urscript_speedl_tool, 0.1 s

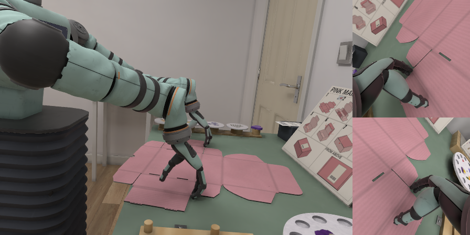R 29 292 582, -32 95 6, 93 33 -17, 70, tips 13 -2 105, 18 81 106, 3 81 105. L 95 296 966, -21 98 4, -96 -22 17, 69, tips 13 2 105, 18 -81 105, 5 -79 106. Base. Camera 1117, 2 21 98, 100 -8 0

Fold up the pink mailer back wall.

speedl(in_tool([0.053, -0.082, 0.026, 0.02, -0.11, -0.28]), a=5) # right
rq_move(36) # right
set_thumb([0.000, 0.000, 0.000]) # right
set_index([0.000, 0.000, 0.000]) # right
set_middle([0.000, 0.000, 0.000]) # right
speedl(in_tool([-0.047, 0.197, 0.047, -0.19, 0.08, -0.29]), a=5) # left
rq_move(40) # left
set_thumb([0.000, 0.000, 0.000]) # left
set_index([0.000, 0.000, 0.000]) # left
set_middle([0.000, 0.000, 0.000]) # left
set_base([0.000, 0.000, 0.00])
